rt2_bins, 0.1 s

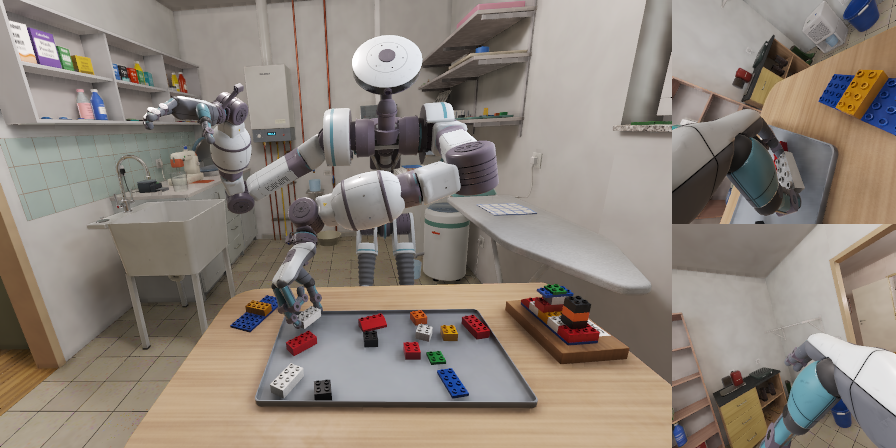R 567 -548 495, 82 20 -54, 45 -80 39, 119, tips 21 -14 152, 30 130 154, 6 130 155. L 721 -224 48, 23 37 -90, -87 49 -2, 39, tips 21 -13 153, 22 -90 155, 9 -54 87. Camera 1380 -53 482, -95 -12 -29, -11 99 -5

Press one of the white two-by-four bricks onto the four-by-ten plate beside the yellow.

0 128 128 128 128 128 128 0 128 128 128 128 128 128 128 128 128 127 125 132 128 128 118 204 128 128 128 128 128 128 128 128 127
